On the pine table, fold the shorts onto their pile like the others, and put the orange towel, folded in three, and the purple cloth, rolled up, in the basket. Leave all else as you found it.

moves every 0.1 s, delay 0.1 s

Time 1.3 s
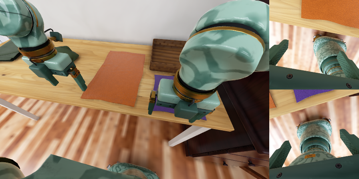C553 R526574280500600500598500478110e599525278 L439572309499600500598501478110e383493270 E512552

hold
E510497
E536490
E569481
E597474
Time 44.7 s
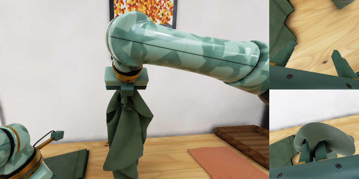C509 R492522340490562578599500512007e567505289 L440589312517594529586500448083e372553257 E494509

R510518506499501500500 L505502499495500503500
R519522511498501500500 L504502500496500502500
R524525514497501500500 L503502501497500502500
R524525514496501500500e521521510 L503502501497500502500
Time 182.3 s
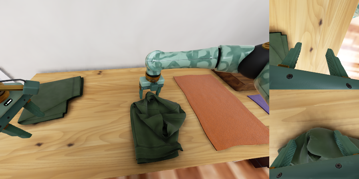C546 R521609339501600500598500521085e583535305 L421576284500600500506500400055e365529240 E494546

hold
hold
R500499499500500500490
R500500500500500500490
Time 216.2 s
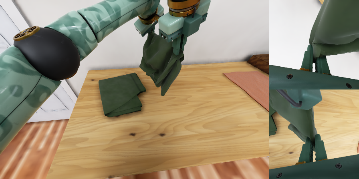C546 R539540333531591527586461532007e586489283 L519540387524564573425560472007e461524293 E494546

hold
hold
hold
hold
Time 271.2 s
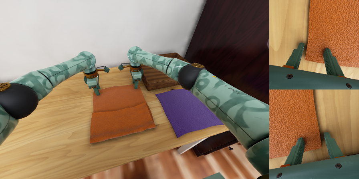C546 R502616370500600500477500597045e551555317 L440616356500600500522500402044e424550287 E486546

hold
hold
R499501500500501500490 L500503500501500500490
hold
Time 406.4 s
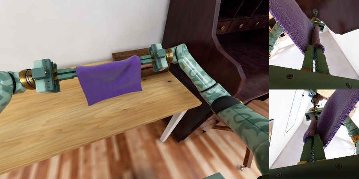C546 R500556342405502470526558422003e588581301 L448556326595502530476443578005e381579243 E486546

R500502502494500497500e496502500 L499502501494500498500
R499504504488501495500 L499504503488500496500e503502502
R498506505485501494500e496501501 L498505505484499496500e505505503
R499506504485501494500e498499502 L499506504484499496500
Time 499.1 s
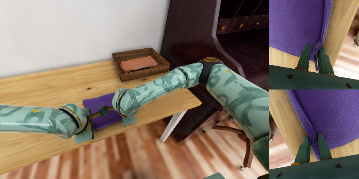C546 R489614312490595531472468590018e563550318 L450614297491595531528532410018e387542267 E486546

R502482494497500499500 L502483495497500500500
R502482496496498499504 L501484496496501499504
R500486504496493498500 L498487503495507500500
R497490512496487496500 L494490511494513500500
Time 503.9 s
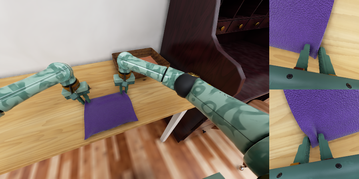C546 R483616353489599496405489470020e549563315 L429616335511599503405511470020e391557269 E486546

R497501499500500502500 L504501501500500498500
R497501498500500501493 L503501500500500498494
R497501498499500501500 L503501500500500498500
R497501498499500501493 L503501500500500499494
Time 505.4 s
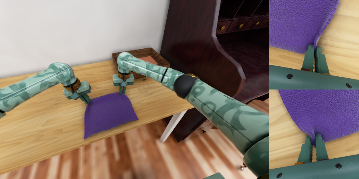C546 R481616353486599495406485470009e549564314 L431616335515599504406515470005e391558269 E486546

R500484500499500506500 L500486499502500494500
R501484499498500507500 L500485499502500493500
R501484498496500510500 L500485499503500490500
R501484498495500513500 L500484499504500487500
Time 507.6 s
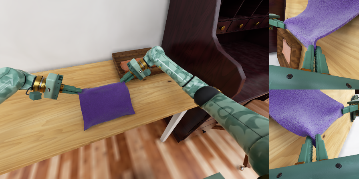C546 R482591350422558476444419483009e571575309 L432591333578558525445581482004e377566248 E486546

R500499499480514494500 L500500500480485493500
R501500499475518492500 L500499499475482492500e497490500
R501500499475518492500 L500499498475482492500
R501499499475518492500 L500499499475482492500
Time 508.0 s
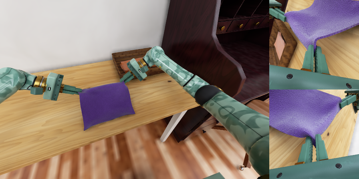C546 R482592349422558475438422511009e573574310 L432591333578558525456578455004e377564248 E486546

R500500500475518492500 L500500499475482492500
R500499500476518492500 L500500500475482493500
R501499499476518492500 L500500499475482493500
R501499499475518492500 L500499499475481492500
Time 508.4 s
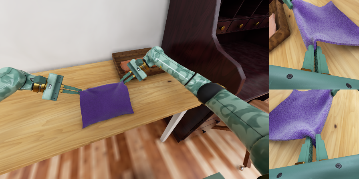C546 R482592350422558475439441553009e574572310 L432592333578558524481559421004e376561248 E486546

R501499500475518492500 L500499499475481492500e497490500
R500500500475517492500 L500500499475482492500
R501500499475518492500 L500499499475482492500
R501499499475518492500e505490503 L500499499475482493500
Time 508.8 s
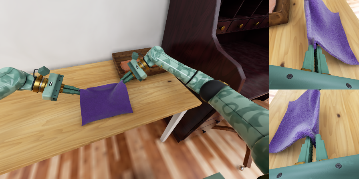C546 R483592350422558475453473584009e575569311 L431591333578558525510527404004e375558249 E486546

R501498499476518492500 L500499499475482493500
R500499499475518492500 L500499499475481492500
R500499499475518492500 L499499499475481492500
R501499499475518492500 L500499499475482492500
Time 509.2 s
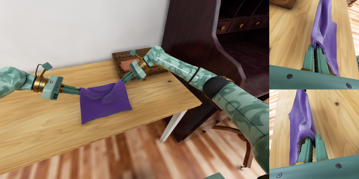C546 R483591349422558475477511597008e577565312 L431591332578558525537489408004e374555249 E486546

R501498499475518492500 L500499499475482493500
R501499499476517492500 L500499499475482493500
R500499499476517492500 L500499499475482492500e500501499
R500499499475518492500 L500499499475481492500
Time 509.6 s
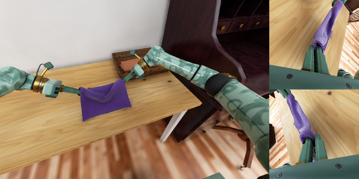C546 R483591349422558475506546589005e578562313 L431591332578558524556454431004e374552249 E486546

R501499499475518492500 L500499499475481493500
R501499499475518492500e503489502 L500498499475482493500e500500499
R501499499475518492490 L500499499475482492500
R500498500475519492500 L500500498475481492500
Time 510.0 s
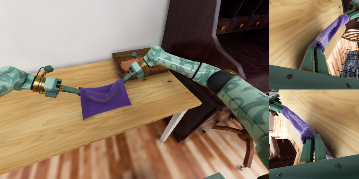C546 R483591349422558475533571562005e579559314 L431591332577558525563429469004e374552249 E486546

R501498499475518492500 L500498499475481492500e499499498
R501499499475518492500e501499500 L500498499475482492500
R501499499475518492500 L500499499475482492500e500500500
R500499499475518492500e501502499 L500499499475481493500e500502498
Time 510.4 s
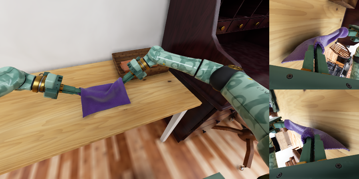C546 R483591349422558475554582522005e580556314 L432591332578558525556419513004e374552249 E486546

R501497499475518491500 L500498498475481493500
R501498499475518491500e501500499 L500498498475482492500
R501499499475519492500 L500498499475482492500e500499499
R501499499475519492500e502500500 L500499499475481492500
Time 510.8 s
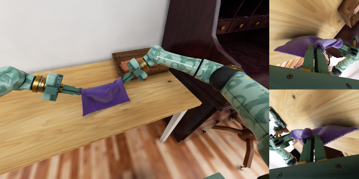C546 R483590349423558475563574477005e580556314 L432590332578558525538426555004e373552248 E486546

R501498499475518492500e501501500 L500499499475481493500e499501499
R501498499475518491500 L499498499475481493500
R501498499475518491500e501499499 L499498499475482492500
R502498499477518492500 L499498498476482493500e499497499
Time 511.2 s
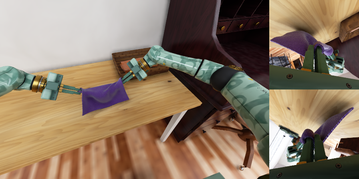C546 R483590348422558475559551437005e580555314 L432590331577558525512449585004e373552248 E486546

R502499499478517493500 L500498498478483494500
R502498499478516493500e502497500 L499498498479484494500e499500498
R502498499479516493500e501501499 L499498498479484493500
R502498499479516492500 L499498497478484493500e499501498
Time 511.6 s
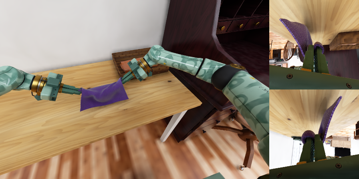C546 R483590348422557475543521412004e581555314 L432589331578558525485479597004e373551248 E486546

R502498499479516492500 L499498497478484494500
R502498499479515493500 L499499498478485494500
R502498499479515493500 L499497498479485494500
R502498499478516493500 L499497498479484494500
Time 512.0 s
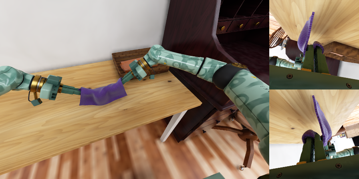C546 R483589347422558475522489403004e581553314 L432589331578558525462512592004e373550247 E486546

R502498498479516492500 L499498497479484494500
R502497496481514493500 L500498496481486495500
R502497495483512494500 L501497494483487495500
R503498494484512495500 L501498493483488495500
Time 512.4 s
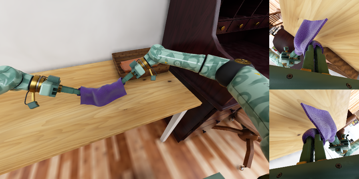C546 R483588347422558475498459409004e582550314 L432588330578558525446541574004e372547247 E486546

R503498494485511495500 L501498494485489495500
R502498497490507497500 L501498496490493497500
hold
hold
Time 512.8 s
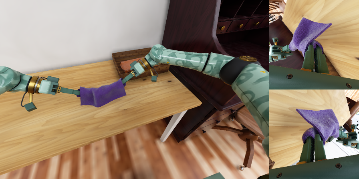C546 R484588345422558475483443420004e584548314 L433588328578558525440558555004e371546246 E486546

hold
hold
hold
hold
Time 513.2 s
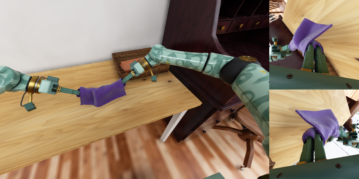C546 R484588345422558475483442420004e584548314 L433587328578558525439558555004e371545246 E486546

hold
hold
R501499499
hold
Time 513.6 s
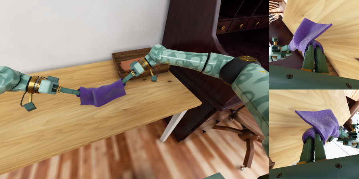C546 R484588345422558475483442420004e584548314 L433588328578558525439558555004e371545246 E486546

hold
hold
hold
hold
hold
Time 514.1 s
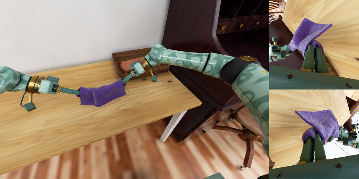C546 R484588345422558475483442420004e584548314 L433588328578558525440558555004e371545246 E486546

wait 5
R501503500 L499503499
R502507501 L498507500
R502509502 L498509500
R502508502 L498508500
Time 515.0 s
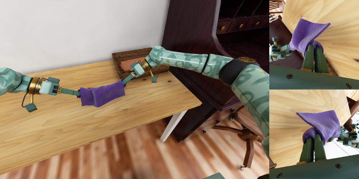C546 R485590345422558475483442420005e584549314 L432590328578558525440558555004e371546246 E486546

R503508500500501499500 L498508498
R503508498499501499500 L498507497499499500500
R504507498499501499500 L499508496
R504507498499501499500 L499508496498499500500
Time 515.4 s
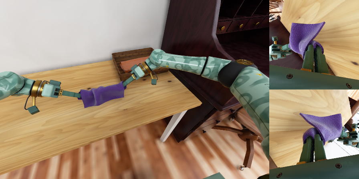C546 R485593345422558475482442421005e584551314 L432593328578558525439558554004e372548246 E486546

R505507494498502498500 L500507492497498500500
R505507489496503498500 L502506488496497499500
R506507487495503498500 L503506485496497499500
R507507487495503498500 L503507485495497499500
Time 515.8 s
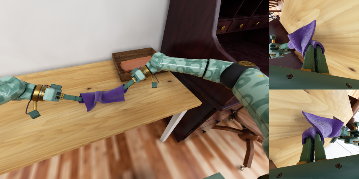C546 R486597342422558476479439424005e586551313 L433596324578558525439561550004e371549244 E486546

R507507485495503498500 L503507484495497499500
R508507484495504498500 L504507483494496498500
R508507483494504498500 L504507481494496498500
R507507483494505497500 L504507481494496499500
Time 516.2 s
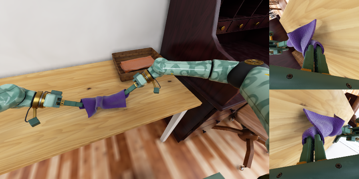C546 R488600336422558475474434429005e590549311 L435600318578558525438566542004e369549240 E486546

R507508483494504497500 L504508482494496499500
R507508483494504498500 L504508482494496499500
R507508484494504498500 L505508483494496498500
R507508484495504498500 L504507483494496498500
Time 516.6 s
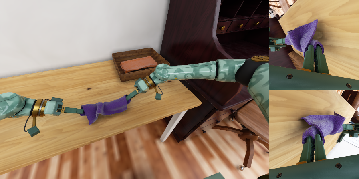C546 R490603329422558475468429437005e593546310 L437603311577558525437570533004e368546236 E486546

R506508486496503498500 L503507486495497499500
R505507490497502498500 L503507489497498500500
R504507492497501499500 L503507490497499500500
R504507492498501499500 L502508490497498499500
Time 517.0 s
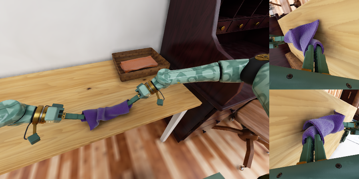C546 R492607324422558475464427442005e595544309 L439606306577558525437573526004e367544234 E486546

R504508492499501499500 L501508492
R503508494 L501508494
hold
R502502499 L500501498
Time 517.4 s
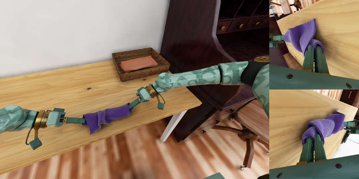C546 R493610321422558475463426443005e596545309 L440610303578558525437574524004e367545233 E486546

hold
hold
R501491502509493503500 L499492501510508503500
R500483503520486507500 L498484503520515506500
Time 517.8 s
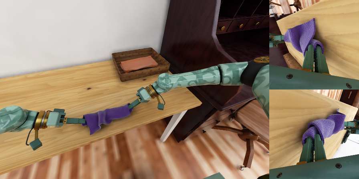C546 R493610321422558475464427442005e596546309 L440610303578558525437573526004e367545233 E486546

R500479504525482509500e505497497 L498479503525518507500
R500479504525482509500 L498479503526518507500
R500479505525482509500 L497479503526519507500
R501480504526481509500 L497480503526519508500
